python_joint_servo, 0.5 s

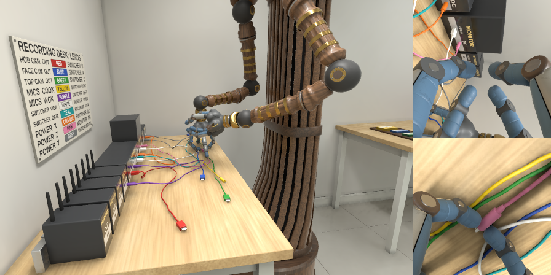R joints -41 -20 12 107 4 -87 26, 360 -126 0, 0 0 -100, 100 5 0, 13, tips 0 -16 162, 144 0 159, 0 16 161, -145 0 159. L joints -59 -42 10 111 -112 -22 -11, 435 55 192, 85 -50 -15, 45 56 69, 30, tips 0 25 179, 25 0 179, 0 -25 179, -25 0 179. Torso joints 600. Base. Camera 528 1252 436, -14 -96 -25, -99 15 -3
right.servo_j([-0.710, -0.350, 0.215, 1.865, 0.075, -1.519, 0.454])
right.gripper.move(0.013)
right.move_thumb(0.000, -0.016, 0.162)
right.move_index(0.144, 0.000, 0.159)
right.move_middle(0.000, 0.016, 0.161)
right.move_ring(-0.145, 0.000, 0.159)
left.servo_j([-1.034, -0.732, 0.170, 1.938, -1.957, -0.380, -0.183])
left.gripper.move(0.030)
left.move_thumb(0.000, 0.025, 0.179)
left.move_index(0.025, 0.000, 0.179)
left.move_middle(0.000, -0.025, 0.179)
left.move_ring(-0.025, 0.000, 0.179)
torso.move(0.600)
base.move(0.000, 0.000, 0.000)

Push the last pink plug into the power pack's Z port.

right.servo_j([-0.711, -0.349, 0.214, 1.857, 0.068, -1.516, 0.457])
right.gripper.move(0.006)
right.move_thumb(0.000, -0.015, 0.162)
right.move_index(0.141, 0.000, 0.162)
right.move_middle(0.000, 0.014, 0.161)
right.move_ring(-0.141, 0.000, 0.162)
left.servo_j([-1.033, -0.732, 0.170, 1.938, -1.956, -0.379, -0.185])
left.gripper.move(0.031)
left.move_thumb(0.000, 0.026, 0.179)
left.move_ring(-0.026, 0.000, 0.179)
